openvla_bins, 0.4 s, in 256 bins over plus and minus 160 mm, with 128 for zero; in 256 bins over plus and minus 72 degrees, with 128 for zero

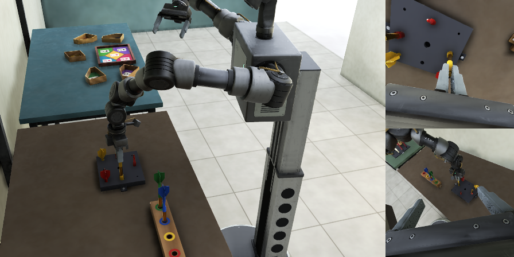R -97 -383 1598, -33 90 -29, -91 -23 34, 110. L -286 116 1572, -3 84 54, 42 50 -76, 7. Base. Camera 1077, 2 -84 -54

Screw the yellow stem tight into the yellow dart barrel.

128 128 128 128 128 128 255 127 122 124 128 123 125 122 128 128 128
